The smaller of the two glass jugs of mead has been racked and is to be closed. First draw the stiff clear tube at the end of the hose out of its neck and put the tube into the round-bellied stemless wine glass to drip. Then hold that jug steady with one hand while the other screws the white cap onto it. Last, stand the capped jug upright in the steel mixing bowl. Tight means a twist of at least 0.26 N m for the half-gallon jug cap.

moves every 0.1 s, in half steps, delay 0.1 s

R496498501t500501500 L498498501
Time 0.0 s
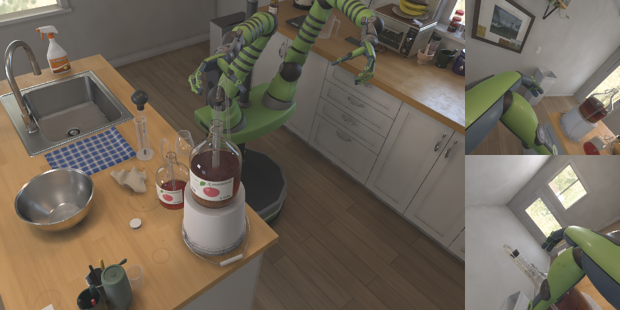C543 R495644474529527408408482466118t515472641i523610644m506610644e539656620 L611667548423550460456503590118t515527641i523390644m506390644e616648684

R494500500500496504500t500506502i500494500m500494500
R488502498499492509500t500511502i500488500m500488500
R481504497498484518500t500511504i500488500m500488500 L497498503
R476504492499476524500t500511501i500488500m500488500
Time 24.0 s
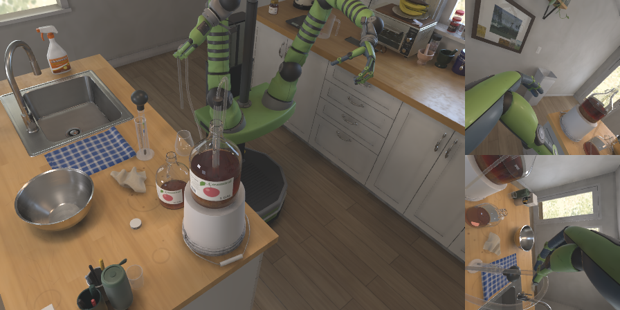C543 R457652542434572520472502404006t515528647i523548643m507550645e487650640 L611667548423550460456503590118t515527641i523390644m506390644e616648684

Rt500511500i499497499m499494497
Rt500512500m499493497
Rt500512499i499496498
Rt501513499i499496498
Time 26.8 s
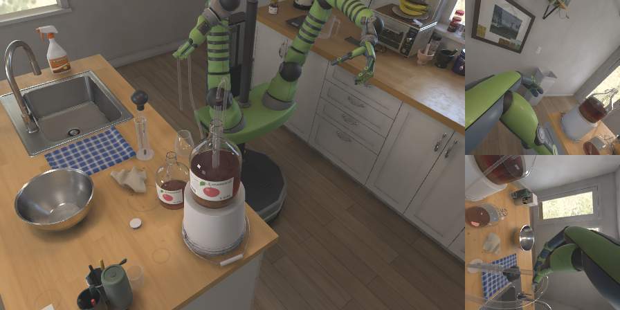C543 R457652542434572520472502404005t515528647i522548643m506550645e487650640 L611667548423550460456503590118t515527641i523390644m506390644e616648684

Rt500512499i499496498
Rt500513499m500492496
Rt500514499i499495498
Rt501515499i499495498
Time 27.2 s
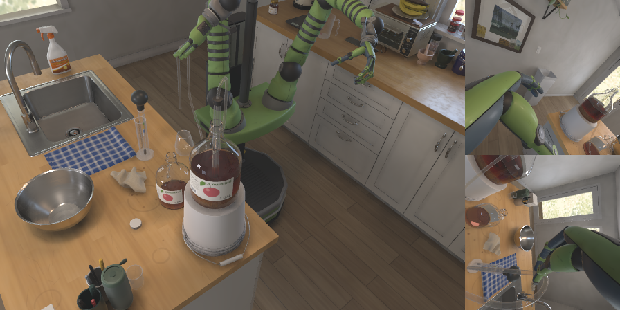C543 R457652542434572520472502404005t515529646i522548643m506550645e487650640 L611667548423550460456503590118t515527641i523390644m506390644e616648684

Rt501516499i499494497
hold
Rt500510500i500498499m499493497
Rt500507500i500500499m499494498
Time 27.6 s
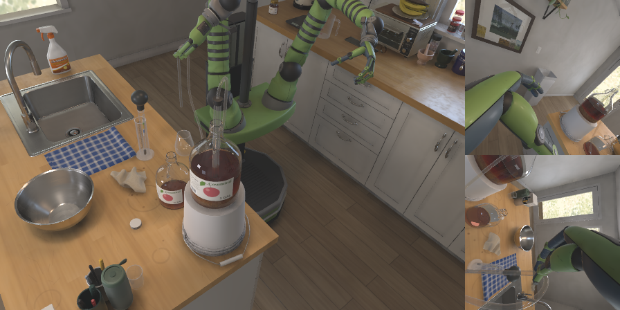C543 R457652542434572520472502404004t515529646i522547643m507550645e487650640 L611667548423550460456503590118t515527641i523390644m506390644e616648684

Ri500499500
Rt500509499i500498499m500494497
Rt500510500i499497499m500493497
Rt500511500
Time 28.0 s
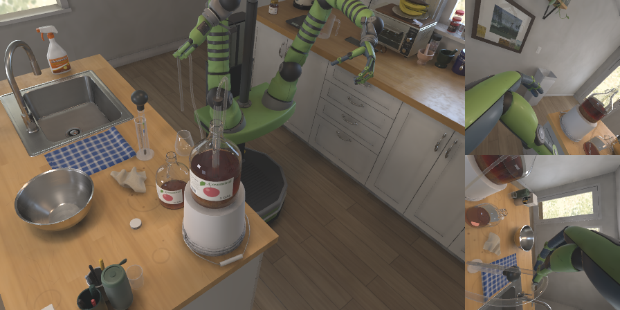C543 R457652542434572520472502404005t515528646i523547642m506550645e487650640 L611667548423550460456503590118t515527641i523390644m506390644e616648684

Rt500512500i499497499
Rt500513499i499496498m500492496
Rt500514499i499495498
Rt500515499
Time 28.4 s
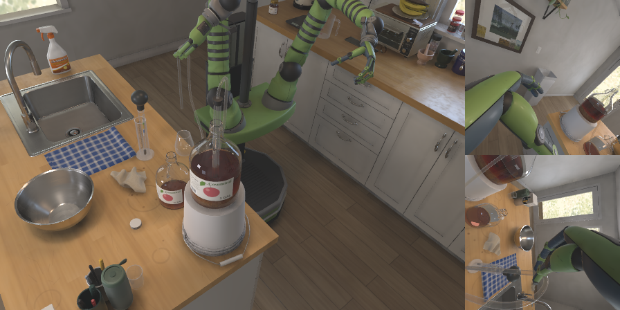C543 R457652542434572520472502404005t515529647i522547643m507550645e487650640 L611667548423550460456503590118t515527641i523390644m506390644e616648684

Rt501516499i499494497
Rt501517499m499491496
Rt501518499i499494497
Rt501519499i498493497
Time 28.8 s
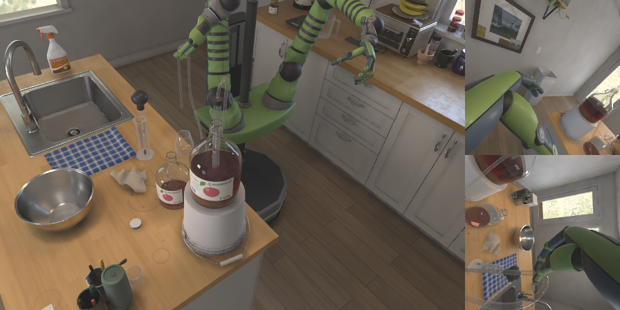C543 R457652542434572520472502404004t515529647i523547642m507550645e487650640 L611667548423550460456503590118t515527641i523390644m506390644e616648684

Rt501520498m499490495
hold
hold
hold
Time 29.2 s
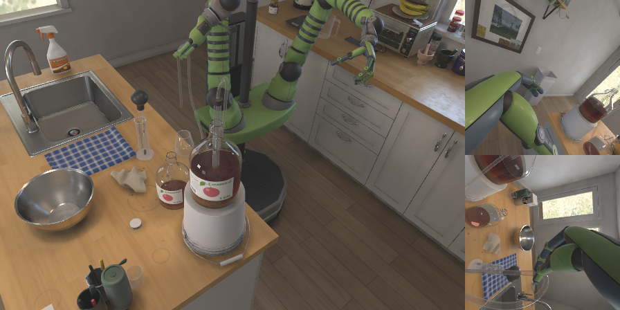C543 R457652542434572520472502404004t515529646i522547642m506550645e487650640 L611667548423550460456503590118t515527641i523390644m506390644e616648684

hold
hold
hold
Re490500497
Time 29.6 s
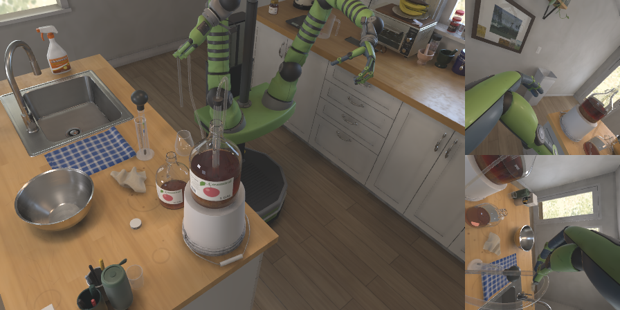C543 R457652542434572520472502404004t515529646i522547642m506550645e487650640 L611667548423550460456503590118t515527641i523390644m506390644e616648684

Re474500495
Re458500491
Re448502488
Re445502485
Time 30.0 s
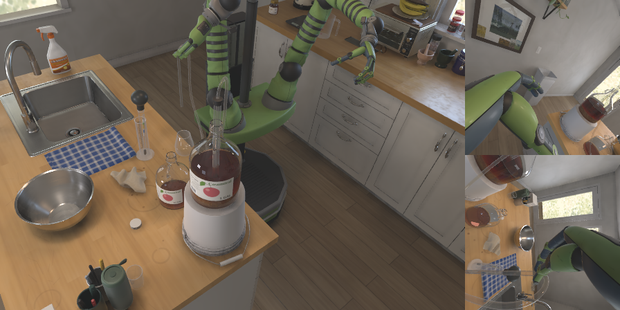C543 R457652542434572520472502404004t515529646i522547642m506550645e482650639 L611666548423550460456503590118t515527641i523390644m506390644e616648684

Re444504483
R498504501e448504484
R500524500500504500500e465504494
R502550499498510501500e485504506
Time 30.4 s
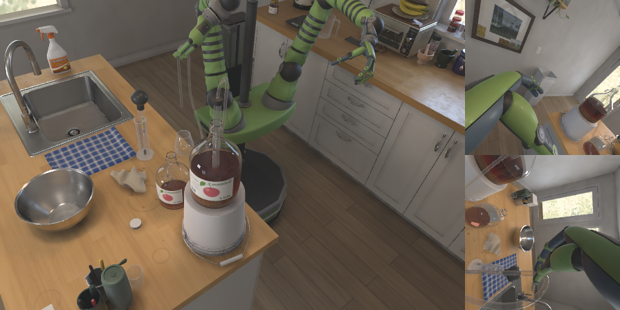C543 R456652542434572520472502404004t515529646i522547642m506550645e475650638 L610667548423550460456503590118t515527641i523390644m506390644e616648684

R504578500494514502500
R504600500494518502500
R506614500493520503500t501524498i498491496m500489495
R505618502492520501500t502529497i498489494m500488494
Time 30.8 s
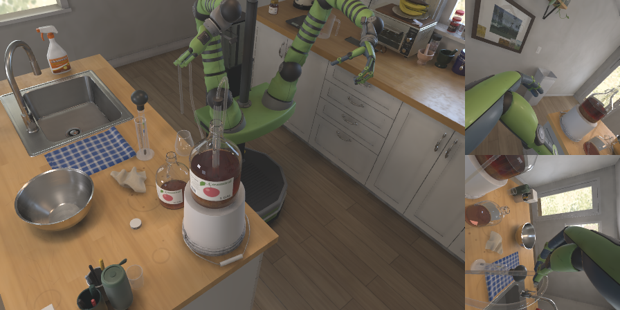C543 R457665542435572524465499406004t515529646i522547642m506550645e475651640 L611666548423550460456503590118t515527641i523390644m506390644e616648684

R505612507489518500500t502533495i498486492m499486493
R501604514488514498500t502534495
R496592523486510497500
R492584533483506496500t503530496i498495498
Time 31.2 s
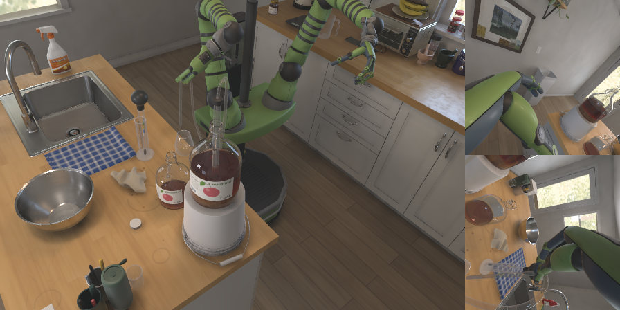C543 R458682543436573526456494410000t514532647i522540639m505551645e477652644 L611667548423550460456503590118t515527641i523390644m506390644e616648684

R488576541481502495500t503531494i497494497
R488574546478500494500i497493496m500484493
R488572546478500494500t504533494i497491495
R488572546478500494500t503529496i498492496m500485494
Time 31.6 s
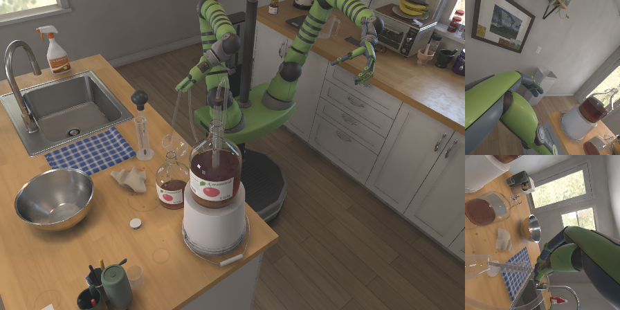C543 R457695548439577519455486412000t514532646i521541640m505551645e477658655 L610666548423550460456503590118t515527641i523390644m506390644e616648684

R488572546478500494500t503521497i500496498m500487495e479552573
R490572545480500493500t502517498i500498499m500488496e450556563
R490564540483500494500t502518498e430556547
R489566532486500493500t502521498i499496498m500488496e424550532
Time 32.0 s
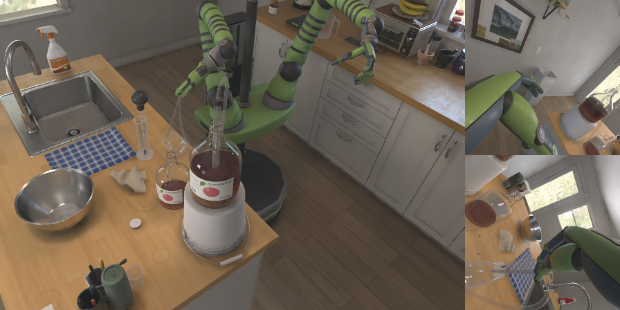C543 R455703555440579509455475414000t514532646i521542640m505550644e471666665 L611666548423550460456503590118t515527641i523390644m506390644e616648684

R486566518t503525497i499494497m500487495e443536518
Rt504529496i498492496m501485495
Rt504533495i497489494m501482494
R490540497t505536493i497487493m501481494
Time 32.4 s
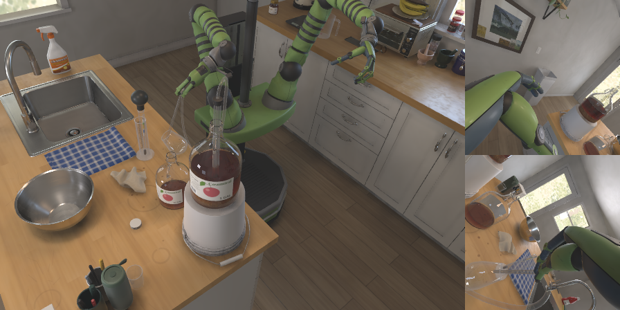C543 R455707559440580504455470416000t513534646i522542640m505552643e465670668 L611666549423550460456503590118t515527641i523390644m506390644e616648684

Rt505540491i497484491m500479493
Ri496485491
hold
hold
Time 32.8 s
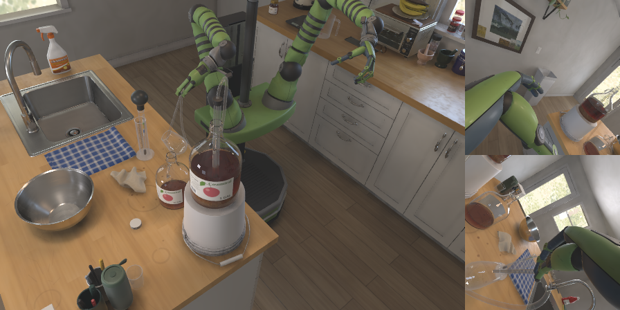C543 R455707559440580504454470416000t515534646i523541640m507553644e465670668 L611666549423550460456503590118t515527641i523390644m506390644e616648684

Rt504541491
Ri494486492m498478492
hold
hold
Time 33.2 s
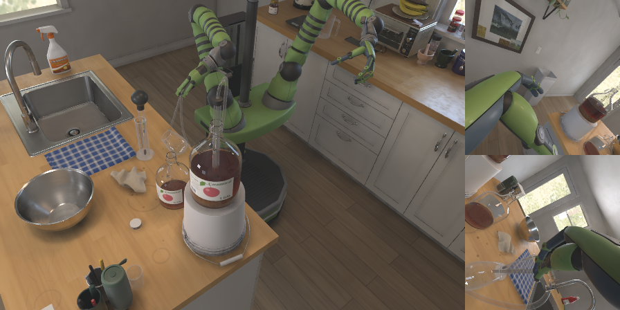C543 R455706559440580504454469416000t516535647i524542641m509553644e465670668 L611666549423550460456503590118t515527641i523390644m506390644e616648684

hold
hold
hold
L477510492502504499500t500498501i500503500m500503500
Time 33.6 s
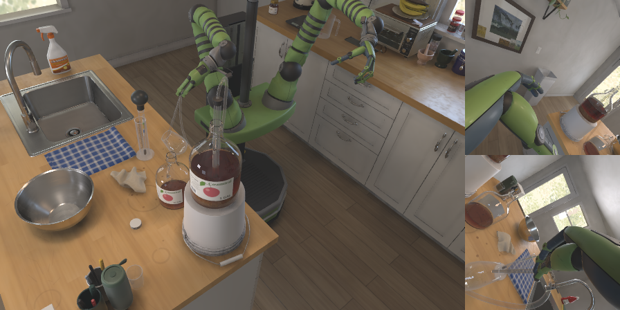C543 R455706559440580504454469416000t515535647i523542641m509553644e465670668 L611666549423550460456503590118t515527641i523390644m506390644e616648684

L452522487505510496500t500496502i500505500m500505500
R491540495 L419538480509518494500i500505500m500505500
L397548474510524494500t500495501i500505500m500505500
Rt503540490 L381556472512526493500t500495501i500505500m500505500
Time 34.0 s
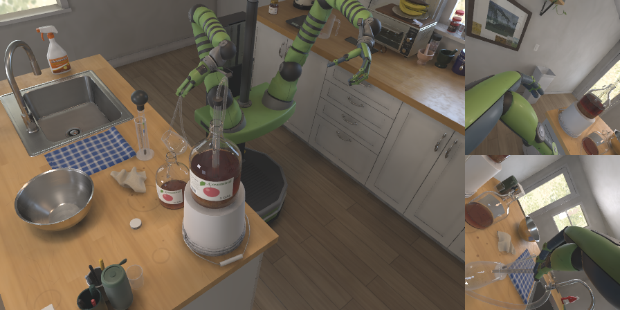C543 R455706559440580504454470416000t515535647i523542641m508553644e465670668 L603670547422552466461502592114t515524642i523395644m506395644e616648681

L372560471512528493500t500495501i500501500m500501500
R491538495 L368562470514530492500t500499500i500502500m500502500
L366564471514530492500
L365564469514530492500
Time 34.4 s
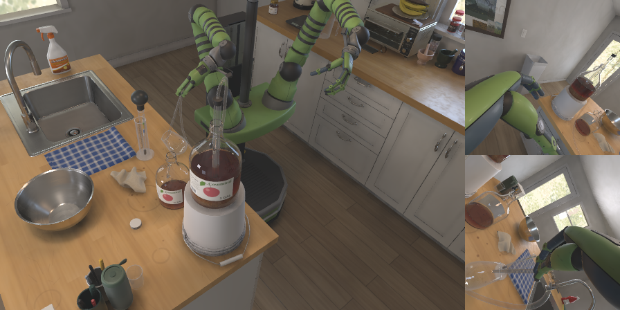C543 R455706559440580504454470416000t515535646i523542641m508553644e465670668 L584680544420557482475496597105t515519644i523399644m506398644e614647672

L365564469514530492500t500500499
L365564469514530492500
R491536495 L365564469512530493500
L364564472512530493500
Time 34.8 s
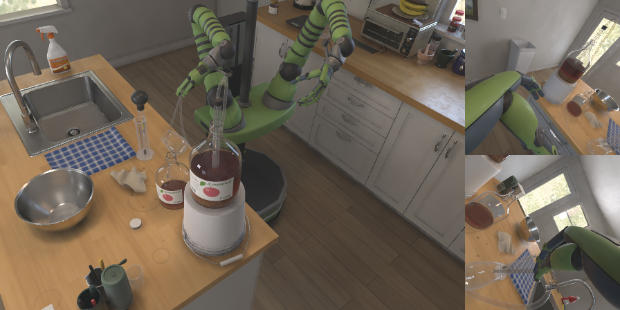C543 R455706559440580504454470416000t515535646i523542641m508553644e465670668 L563690541421561499491490599105t515519643i523400644m506399644e611648659

L364564472512528493500
R492534497 L364566472512528493500
L365568474512528493500e445522404
L364568476513528495500
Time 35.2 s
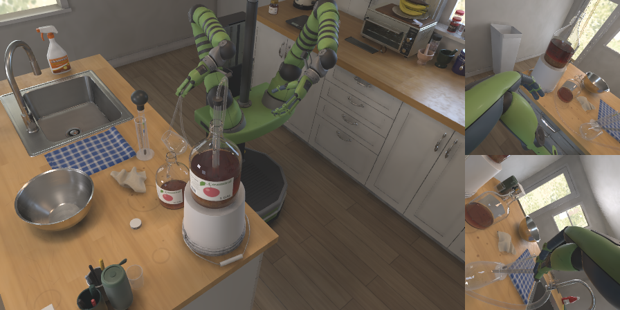C543 R455706559440580504454470416000t515535646i523542641m508553644e465670668 L545699538424563514505484599105t515519643i523400644m506399644e606650648

L365568478513528495500
L365570480513526495500
L364572483514526497500
L363572485512524497500
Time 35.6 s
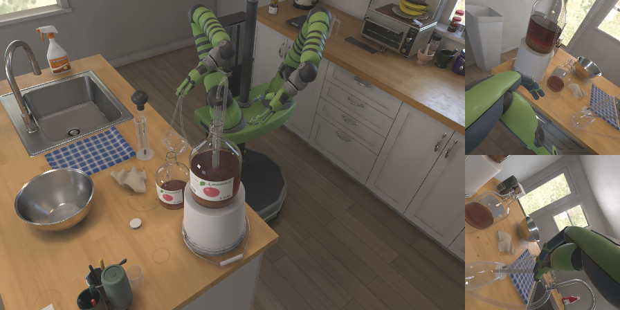C543 R455706559440580504454470416000t515535646i523542641m508553644e465671668 L522711536430564532521476595105t515519643i523400644m506399644e595656629

L366574486512524497500
L365574491512522497500
L368576492511522500500
L367576494511520500500
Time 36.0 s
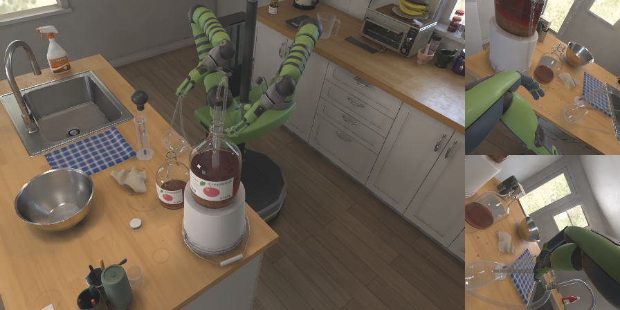C543 R455706559440580504454470416000t515535646i523542641m508553644e465671668 L501722535436563545532469589105t515519643i523400644m506399644e583664616

L367578496511520500500
L366578497511520500500
L368578498512520502500
L368578498512520502500
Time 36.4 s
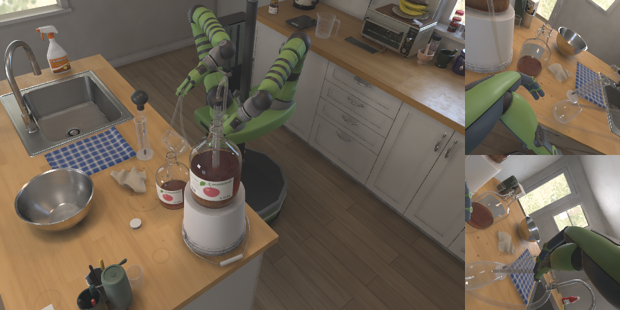C543 R455706559441580504454470416000t515535646i523542641m508553644e465671668 L484732535441560554541464584105t515519643i523400644m506399644e573673607

L368578498512520502500
L374576498511518500500
L382572499511518500500
L403558500509514501500
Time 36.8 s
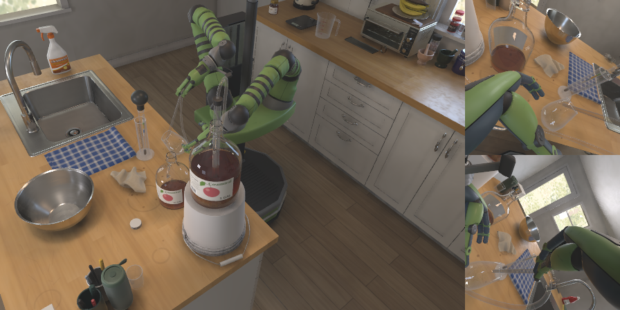C543 R455706559441580504454470416000t515535646i523542641m508553644e465671668 L464744535448556564550460576105t515519643i523400644m506399644e558690598

L425546500507510502500
L454528499504506500500
hold
Ri495484490
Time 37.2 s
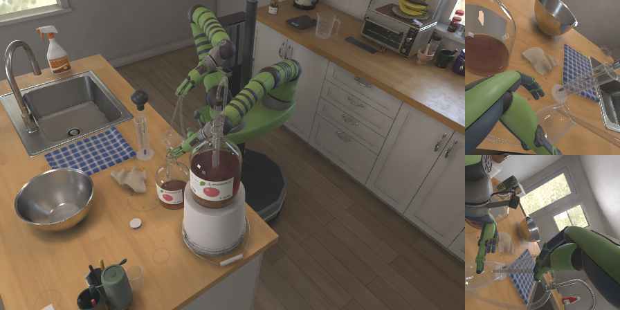C543 R455706559441580504454470416000t516535646i523542641m508553644e465671668 L450752536453553570556456571105t515519643i523400644m506399644e545709593

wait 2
R494534496
hold
L499500498
L499500496
hold
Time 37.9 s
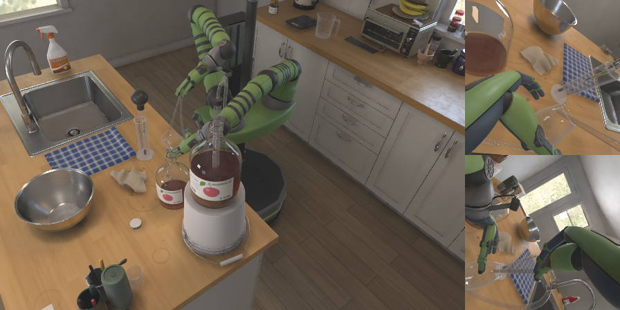C543 R455706559441580504454470416000t515535646i522542641m508553644e465670668 L450752536453553570556456571105t515519643i523400644m506399644e544709593

hold
hold
hold
L492508507t500498500i500501500
L486516518t500495501i500503500m500502500
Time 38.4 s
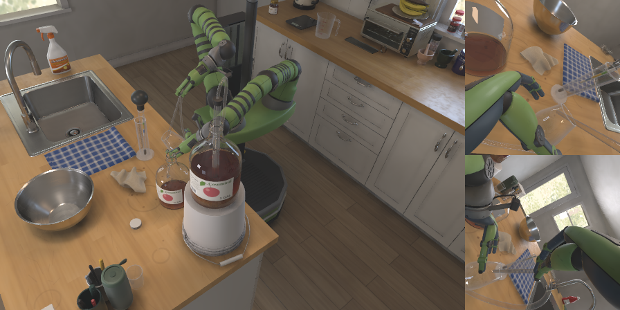C543 R455706559441580504454470416000t515535646i522542641m508553644e465670668 L449752536453553570556456571104t515519643i523400644m506399644e544710593

L479524528t500498500i500502500
L476528531t500497500i500502500
L474528532t500493501i500505500m500502500
L474528532t500501500i500501500
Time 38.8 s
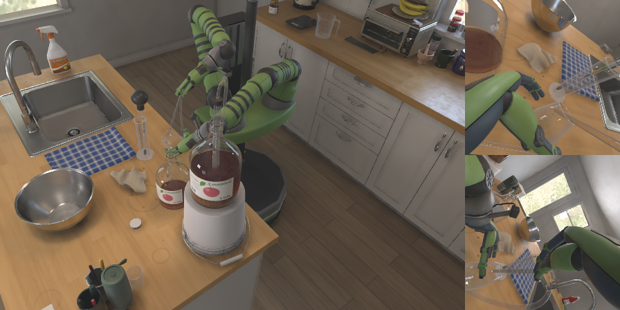C543 R455706559441580504454470416000t515535646i522542641m508553644e465670668 L446755540453553570556456571097t516514643i523403644m506401644e544706595

L476524531i500499500
L479524528
L486516518
hold
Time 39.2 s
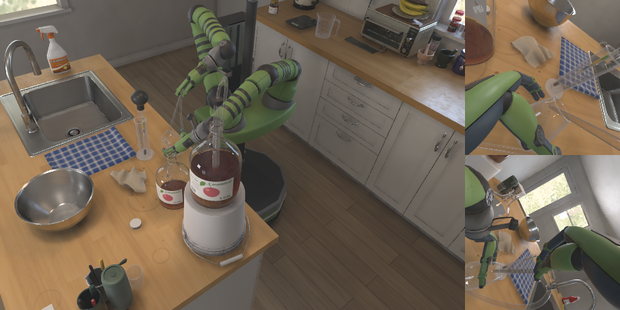C543 R455706559441580504454470416000t515535646i522542641m508553644e465670668 L443759545453553570556456570098t515516643i523403644m506403644e544703596

hold
Lt500499502i500503500m500503500
Lt500496501i500505500m500505500
Lt500497501i500505500m500505500
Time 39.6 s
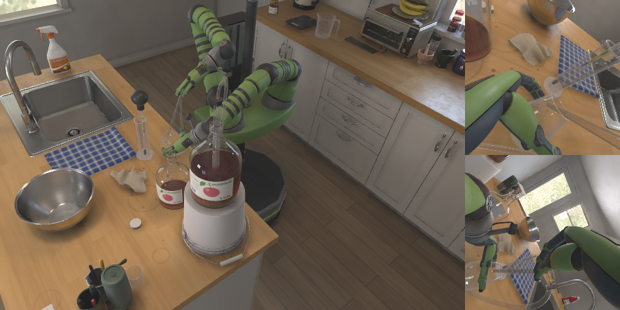C543 R455706559441580504454470416000t515535646i522542641m508553644e465670668 L442760546453553570556456571096t515516644i523405644m506404644e544703596

Lt500495498i500505500m500505500
Li500505500m500505500
Lt500495497i500505500m500505500
Lt500499499i500505500m500505500
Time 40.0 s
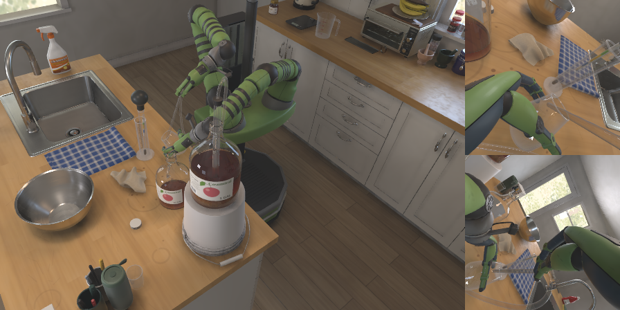C543 R455706559441580504454470416000t515535646i522542641m508553644e465670668 L442760546453553570556456571088t515514642i523412644m506411644e544703596

Li500505500m501500500
Li500505500
Lt500497501i501500500
Lt500492503i500502500m499502500
Lt500488504i499505500m499504500
Lt500485504i499508499m500505499
hold
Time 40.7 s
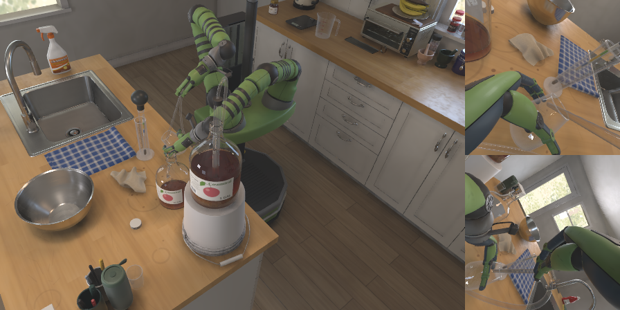C543 R455706559441580504454470416000t515535646i522542641m508553644e465670668 L442759546453553570556456571083t515512643i523417644m506412644e544703596

hold
R495526498505500496500
R496520500503500497500 Lt500488503
R496516500
R498512501 L499502496501500502500
R497508499 L500502496500500504500e502500499
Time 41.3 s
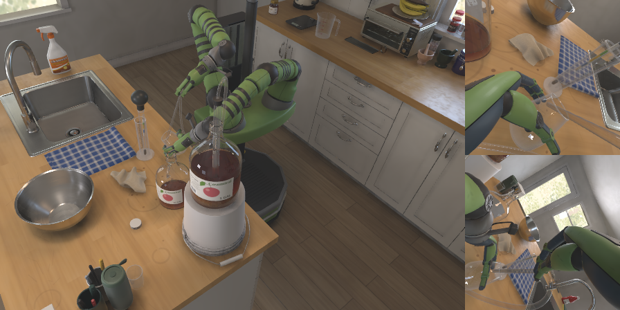C543 R454706559441580504454470416000t515535646i522542641m508554644e465671668 L442759546453553570556456571082t515512643i523417644m506413644e544703596

R497504497504500494500 L504500494500500511500e511498496
R496496495505500491500 L508498493501500519500
R494490491506498489500 L512496491500500528500
R494484490506498487500 L518494491501502534500
